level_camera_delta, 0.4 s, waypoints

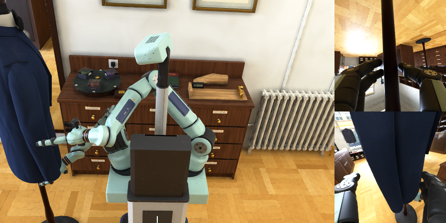R -464 935 1094, -89 30 33, 40 20 90, 152, tips 0 -92 177, 15 90 178, -15 90 178. L -715 1511 1326, -75 39 -54, 59 0 -81, 37, tips 0 31 176, 15 -30 178, -15 -26 178. Camera 2162, 3 58 82, 100 -5 0

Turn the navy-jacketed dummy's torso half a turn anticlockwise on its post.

R449512477495510502500i500500500m500500500 L501500501500500500485t500480493i500516496m500514495
